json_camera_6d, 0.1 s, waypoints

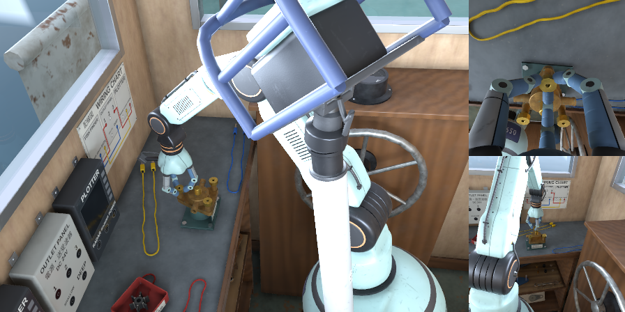R -159 94 1288, 5 76 65, 56 -56 61, 19, tips 0 -17 145, 18 8 146, -13 10 145. Base. Camera 1010, -5 -75 -66
{"arm": {"position": [-0.159, 0.094, 1.288], "rotation": [-0.830, -0.330, 0.449, 0.555, -0.562, 0.613], "gripper": 0.019, "thumb": [0.000, -0.017, 0.145], "index": [0.018, 0.008, 0.146], "middle": [-0.013, 0.010, 0.145]}, "base": [0.000, 0.000, 0.000]}

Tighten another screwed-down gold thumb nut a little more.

{"arm": {"position": [-0.160, 0.088, 1.284], "rotation": [-0.825, -0.333, 0.456, 0.562, -0.560, 0.609], "gripper": 0.027, "thumb": [0.000, -0.022, 0.145], "index": [0.022, 0.010, 0.146], "middle": [-0.017, 0.012, 0.145]}, "base": [0.000, 0.000, 0.000]}
